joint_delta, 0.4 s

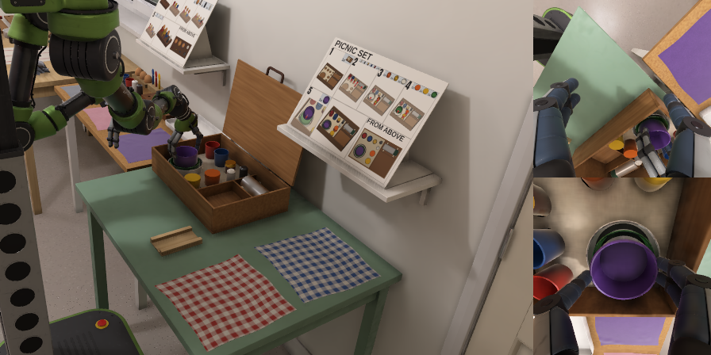R joints -50 40 44 -31 -57 -127, 543 254 103, 0 -1 -100, -99 -14 0, 84, tips 0 -49 145, 12 52 146, -12 52 147. L joints 15 -26 138 -17 -75 -155, 330 319 172, 0 0 -100, 76 65 0, 118, tips 0 68 146, 12 -67 147, -12 -67 147. Torso joints 678. Base. Camera -219 -1369 1027, 50 71 -49, 84 -53 9

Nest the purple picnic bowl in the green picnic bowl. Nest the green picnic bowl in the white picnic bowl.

R500508466490522516485t500515499i500487500m500488500 L500500500500500500499t500500500i500500500m500501500 B500500500
